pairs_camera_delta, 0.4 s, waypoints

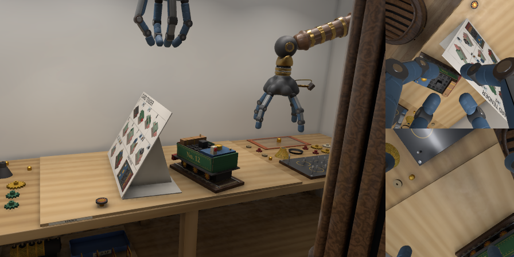R 330 -27 1289, -5 97 25, -79 12 -60, 195, tips 0 -107 179, 107 0 179, 0 107 179, -107 0 179. L -81 -247 923, -5 97 25, -92 5 -38, 49, tips 0 34 179, 34 0 179, 0 -34 179, -34 0 179. Base. Camera 479, 5 -97 -25

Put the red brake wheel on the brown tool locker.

R: position x=+0 y=+0 z=+0 grip=-1 thumb thumb_x=+0 thumb_y=+0 thumb_z=+0 index index_x=+0 index_y=+0 index_z=+0 middle middle_x=+0 middle_y=+0 middle_z=+0 ring ring_x=+0 ring_y=+0 ring_z=+0 | L: position x=-78 y=+23 z=-36 rotation rx=-0.4 ry=+3.6 rz=+1.2 grip=+1 thumb thumb_x=+0 thumb_y=+0 thumb_z=+0 index index_x=+0 index_y=+0 index_z=+0 middle middle_x=+0 middle_y=+0 middle_z=+0 ring ring_x=+0 ring_y=+0 ring_z=+0 | base forward=+0 left=+0 turn_left=+0.0
